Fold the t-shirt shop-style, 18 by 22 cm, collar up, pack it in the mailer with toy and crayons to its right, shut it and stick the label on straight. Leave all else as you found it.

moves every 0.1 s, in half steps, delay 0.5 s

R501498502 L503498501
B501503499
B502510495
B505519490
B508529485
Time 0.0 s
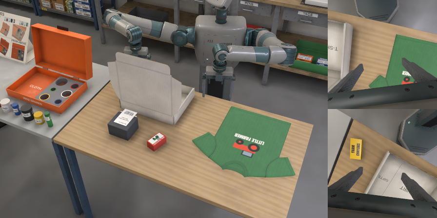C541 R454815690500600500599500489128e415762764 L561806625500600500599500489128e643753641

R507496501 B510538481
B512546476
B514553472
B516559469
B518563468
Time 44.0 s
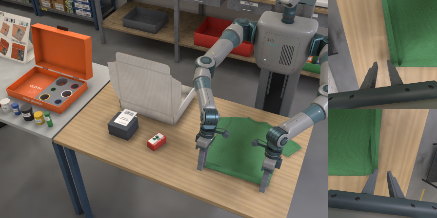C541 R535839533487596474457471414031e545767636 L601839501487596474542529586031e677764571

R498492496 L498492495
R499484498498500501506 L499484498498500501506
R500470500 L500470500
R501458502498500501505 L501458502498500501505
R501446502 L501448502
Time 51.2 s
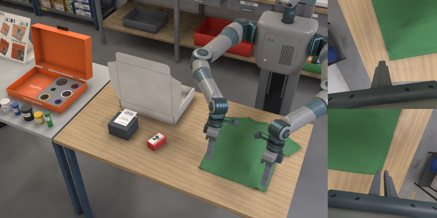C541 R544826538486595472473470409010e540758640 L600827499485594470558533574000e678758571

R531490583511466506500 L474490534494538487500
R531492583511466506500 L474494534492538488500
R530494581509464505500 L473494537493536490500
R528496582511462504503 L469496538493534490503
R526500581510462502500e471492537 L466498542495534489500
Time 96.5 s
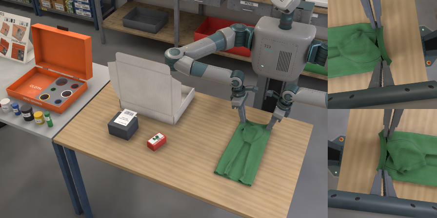C541 R597838611522597489456500410006e507766655 L627839597478597511545500589005e717761553

R486448469 L484448470
R484450465 L482450466
R480452461498500501500 L480454461498500501500
R478454457 L478456457
R477458454 L478458453
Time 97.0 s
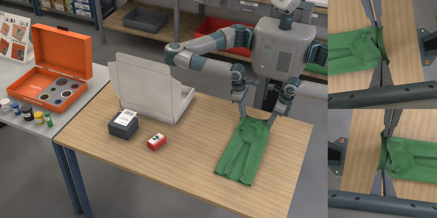C541 R595827608521597488455499411006e507759656 L625827593477597510544501590002e718754554

R476460452 L477460449496500502500
R474464448498500501500 L474462448
R472466444 L473466446
R472470443497500503500 L472470444e480488500
R471474441 L471474441
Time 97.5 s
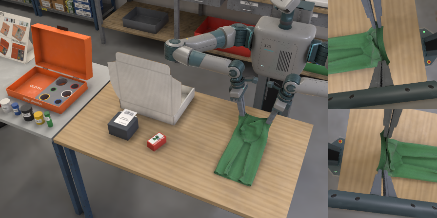C541 R591817600521597487455498411006e507753656 L621817585477597509544502590002e717749554

R470478439 L470478439498498501500
R470482439498502501500 L469482437496498502500
R469484437e512498483 L469484437
R467488438e517494479 L468488435
R466492436496500502500e518498476 L468492435
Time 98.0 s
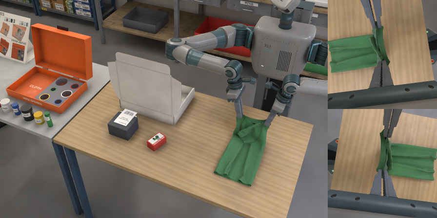C541 R586810589520597487455497411006e509750654 L615811574477597508544503590002e715746554

R468496440 L472496438
R477498455 L480498456
hold
L497498493
hold
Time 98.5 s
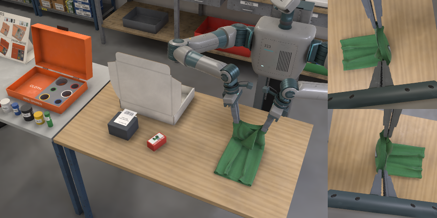C541 R579807576520597486455497411006e511749651 L609807561476597507544504590002e711745554

L501498502498500501500
hold
L501498502
hold
hold
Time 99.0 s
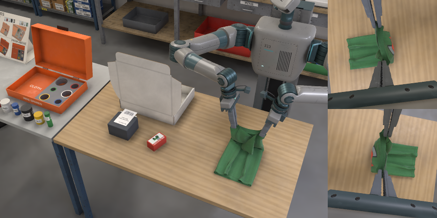C541 R576807569519597485455496411006e514749648 L606807554476597507544504590002e707746554

R495500489 L495498489
R484502470 L483502468
R476506452 L475506450
R471510441498502501500 L471512441498500501500
R471516441 L471516441
R472518443 L472518443
R472520444 L472520444496498500500
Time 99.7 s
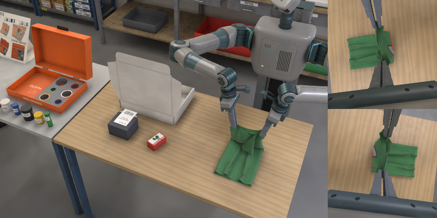C541 R576807569519597485455495411006e514749648 L605807554476597506544505590002e707746554

R473522446496500502500 L473522446
R474528448 L475528450e459516501
R476532452 L476532452
R477534455 L477534455496500502500
R479534459 L478534457
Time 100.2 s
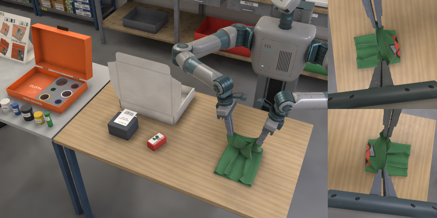C541 R570810557519597485454495411006e517752643 L600810543476597507544505590002e700749553

R483538462 L483538462
R482540466496500502500 L484540465
R486542469 L486544469
R486544474 L488544473496498502500
R488546479 L488546479
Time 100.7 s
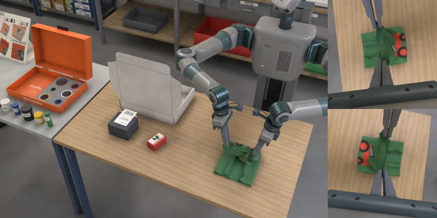C541 R565816547519597484454494411006e522756637 L594816532476597505543506590002e692752554

R490546483497502503500 L493546484
R494548487 L495546489
R497550493 L497548493498500501500
R498540496 L498538495
L499524498
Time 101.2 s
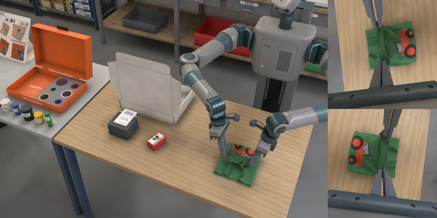C541 R561824539519597483454493411006e525761633 L591824525475597504543507590002e687758554

hold
hold
hold
hold
L501498502500500500510
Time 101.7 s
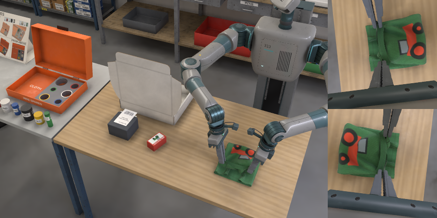C541 R560833537517597482454492412006e527767632 L589833522475597503543508590002e685763554

R497498499500500500503 L500498500498500501506
R496498495498500501510 L498498496498500501504
R497498493 L497498493
R496500491498500501508 L496498491498500501510
R496500491498500501500 L495500489
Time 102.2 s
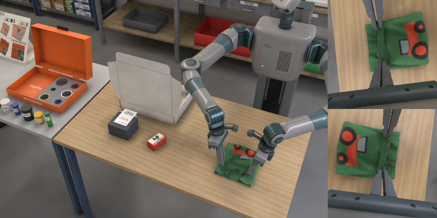C541 R560835536517597482454491412006e527767632 L589836522475597503543509590004e685764554

R495500489 L495500489498498501500
R494498487496502502500 L494500487496498502500
R493498484495502502500 L493498484495498502500
R492498482495502502500 L492498482495498502500
R488500479495502502500 L490500478495498502500
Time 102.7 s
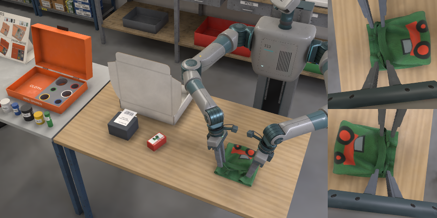C541 R559836535517597481454491412024e527767631 L589836520474597502543509590024e684765554

R487500477495502502500 L489500476495498502500
R487500477493502503500 L489500476493500503500
R487500477 L487500477493500503500
R487500477493500503500 L489500476
R488500479495502502500 L490500478495498502500
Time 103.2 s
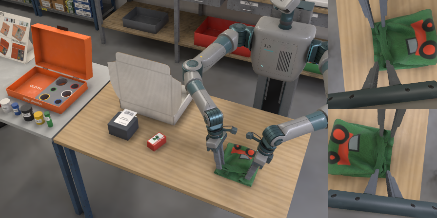C541 R557836532516596478453488412024e529768630 L587836517473596499541512590024e682765554

R489500481493502503500 L493500479495498504500
R491498484 L494498483494498505500
R492498486493502503500 L495496485493498503500
R493492490 L497492488495498502500
R495486494495502502503 L497486493496498502503
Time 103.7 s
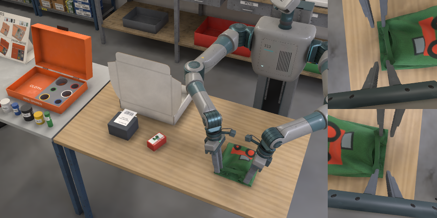C541 R554836526514596475453484413024e531768628 L584836512471596496541516590024e679766555

R494474496 L499476494496498502500
R495464498 L500464496
R496454500496500502500 L502452495496500502500
R496446500496500502503 L503444497496500502503
R496440502 L503440497
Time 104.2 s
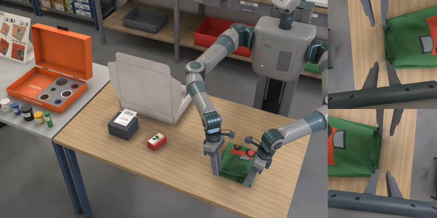C541 R553836523512595471452480415026e532769628 L583836508469595492539520590025e678766555

R498438501 L502440499
R498454501498500501500 L502454499498500501500
R501474502
R501490502
hold
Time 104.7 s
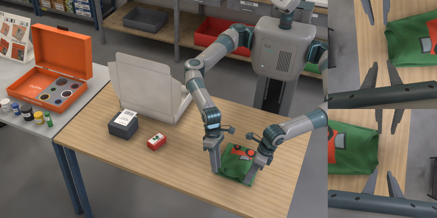C541 R551829522511594469452477415030e531765628 L583828506468594490538523589030e679763555

hold
hold
hold
hold
R502496504 L503498503
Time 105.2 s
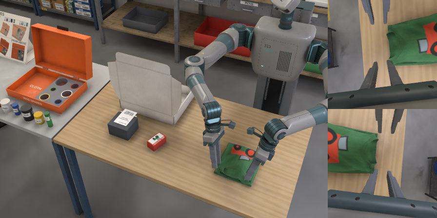C541 R551822522510594468452476416030e531761629 L583822506468594489538524589030e680759555

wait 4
R511498519504500498505 L507498521504500498505
R522500534507498497510 L513500538507502497510
R530502546511498495500 L517502552512502497500
R531504548510496493505 L517502556512504497505
R530506546512496492500 L518506553514504496500
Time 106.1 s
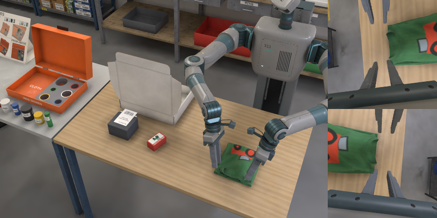C541 R551822522510594468452476416030e531761629 L583822506468594489538524589030e680758555

R530510541512496492506e496502506 L516508550513504494506
R526510539512496492500 L514510544513504494500
R523510536512496492505 L514512540513504494505e496504502
R519512531512496492500 L511512534514504496500
R516514526512498492500 L511512528514504496500
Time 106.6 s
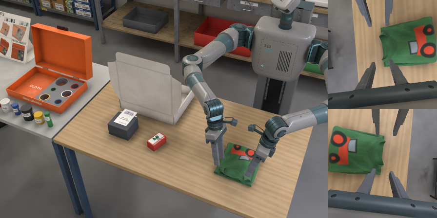C541 R555822529513595473452482414045e529761630 L586822514470595494540518590045e683758554

R512518521509498496500 L507516521
R509522516507498497500 L507522516507502497500
R507528515505498498500 L507530515
R505534511 L506534513505500498500
R505536511504498498500 L505536511
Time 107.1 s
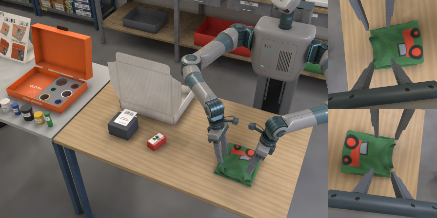C541 R560825535519596481454491412056e527761632 L588825521473596504543509590056e685759554

R504536509504498498500 L504536509504502498500
R503532507504498498500 L503532507504502498500
R502526505504500498500 L502526505504502498500
R501518502 L501518502
R500512500502500499500 L500510500
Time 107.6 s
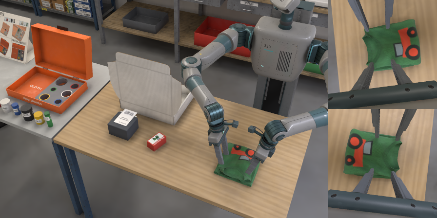C541 R562830538521597486455497411056e527764631 L590831524475596509544503590056e684762554

R498506496 L498506496
R498504495 L498504495
R496502491 L496504491
R496502491 L496502491
R496500491 L496500491
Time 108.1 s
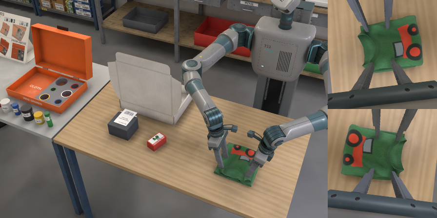C541 R562836539523597488455500411056e528768631 L590837525476596511545501589056e683766554

R496500491 L496500491
R496500491 L495500489
R495500489 L495500489
R494500487 L494498487
R492498488 L494498487
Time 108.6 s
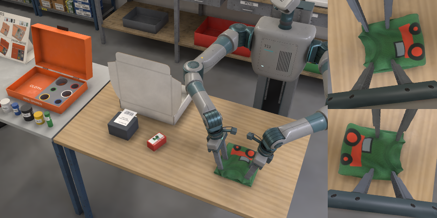C541 R561837537523597489455500410056e530769629 L589838523476596512545500589056e681767554

hold
hold
L500498500
R501498502
hold
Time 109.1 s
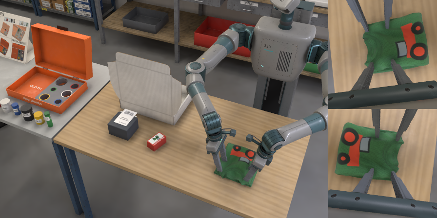C541 R560838534523597489456500410056e532769627 L588838521476596512545500589056e679767555

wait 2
R501504502 L502502504
R502508504 L502506504
R502512504 L502510504
R502512504 L501512502
R501510502 L501510502
R501508502 L501508502
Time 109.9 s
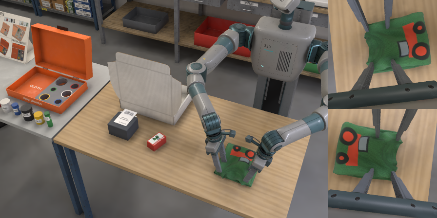C541 R559838534523597489455500410056e534769626 L587838520476596511545501589056e677767556

R501506502 L502506504
L502506504
R501504502
R502504504500500500492 L502504504501500497492
L502504505
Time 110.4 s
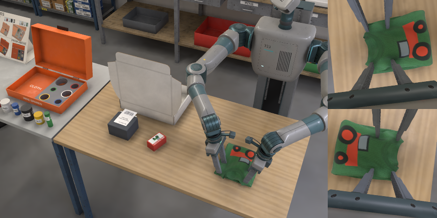C541 R559840534523597489455500410056e534770626 L587840520476596511545501589056e677768556

R503502507500500500496 L503504507500500500493
R504502509 L504504509500500500500
R504502509500500500493 L506504508500500500494
R504502509 L505504511
R504502509500500500494 L505504511500500500494
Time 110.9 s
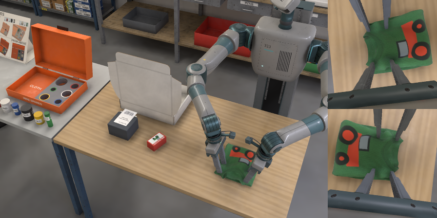C541 R559841534523597489456500410048e534771626 L587840520476596511545500589049e677769556

R504502509 L505504511
R504502509500500500494 L507504510500500500493
R505502511 L507504510
R505502511500500500494 L507504510502500499494
R505502511 L505504511
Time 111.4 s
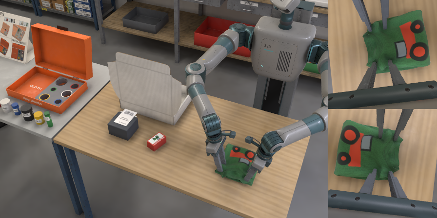C541 R560841535523597488456500410033e533771627 L588841521476597511545500590033e678769555

R505502511500500500493 L505504511502500499493
R504502509 L506504513
R504502509500500500494 L507504510500500500494
R505502511 L507504510
L507504510
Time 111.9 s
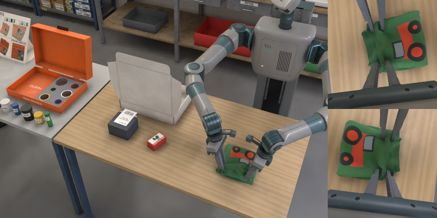C541 R561841536523597488456500410022e531771628 L588840522476596511545501590022e680768555

R502502508
hold
L502504505501500497496
R502502504503500501494 L502504504501500497490
R502502504503500501494 L502504504502500499494
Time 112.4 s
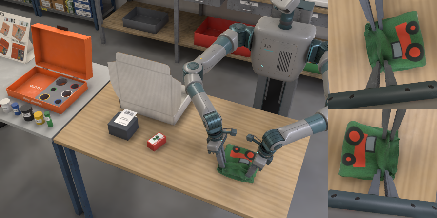C541 R562841538523597488456499410012e530771630 L589840524476596511545501590013e682768554

L502504504500500500500
R502504504500500500500
hold
hold
hold
